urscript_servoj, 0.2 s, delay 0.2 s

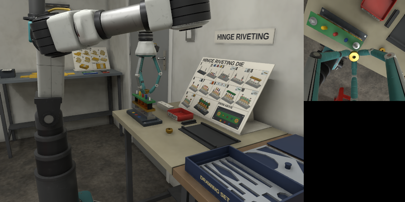R joints 108 44 -93 122 -79 90 -15, 386 -96 148, 0 0 -100, 4 -100 0, 22, tips 0 -18 198, 15 9 198, -15 8 198. Torso joints 282. Base. Camera 28 -931 356, 40 88 -27, 91 -42 0
servoj([1.8904, 0.7677, -1.6266, 2.1299, -1.3856, 1.5747, -0.2553])
rq_move(223)
set_thumb([0.000, -0.018, 0.198])
set_index([0.015, 0.009, 0.198])
set_middle([-0.015, 0.008, 0.198])
set_torso([0.282])
set_base([0.000, 0.000, 0.0000])

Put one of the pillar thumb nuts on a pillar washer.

servoj([1.9452, 0.4632, -1.5787, 1.9441, -1.3016, 1.5899, -0.2980])
rq_move(244)
set_thumb([0.000, -0.011, 0.196])
set_index([0.006, 0.003, 0.195])
set_middle([-0.006, 0.003, 0.195])
set_torso([0.281])
set_base([0.000, 0.000, 0.0001])
